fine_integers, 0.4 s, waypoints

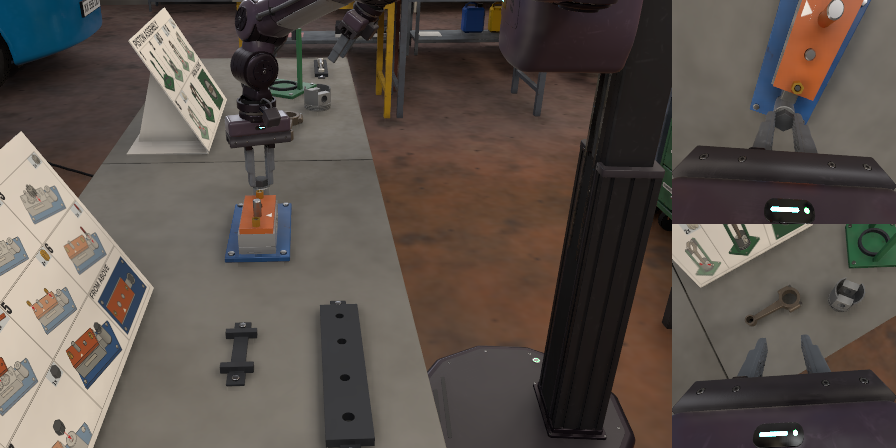R 463 -370 200, 51 -19 -84, -34 -94 0, 45. L 580 111 78, 0 0 -100, 93 37 0, 22. Base. Camera 369 1248 576, 5 -89 -46, -100 -6 0
46348,-37025,19958,28755,-5058,8524,4470,58013,11127,7831,-17569,-25980,-30,2220,0,0,0

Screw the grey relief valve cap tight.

46363,-37001,19957,28740,-5048,8523,4470,58045,11198,7849,-26803,-16237,87,21,-3,4,4
